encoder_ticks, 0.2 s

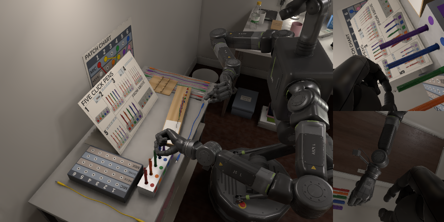R joints 80 29 -89 133 -8 -35 13, 371 133 1014, 80 56 -22, -49 82 28, 4, tips 15 33 124, 16 61 125, 6 43 75, -10 40 66, -21 39 60. L joints 42 80 -45 112 53 -12 -51, 567 363 946, 91 25 -34, -26 96 0, 0, tips 18 -38 106, 19 -52 108, 7 -43 69, -9 -41 61, -21 -40 55. Torso joints 228. Base. Camera 441 916 1695, 10 -71 -70, -99 -14 0
2963,2373,1030,3566,1958,1654,2197,4,15,33,124,16,61,125,6,43,75,-10,40,66,-21,39,60,2532,2957,1534,3321,2652,1908,1472,0,18,-38,106,19,-52,108,7,-43,69,-9,-41,61,-21,-40,55,228,0,0,2048

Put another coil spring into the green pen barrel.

2963,2373,1030,3566,1958,1654,2197,4,15,33,124,16,61,125,6,43,75,-10,40,66,-21,39,59,2529,2956,1534,3320,2649,1908,1473,0,18,-40,105,20,-51,107,7,-43,69,-10,-41,62,-21,-40,55,228,0,0,2048
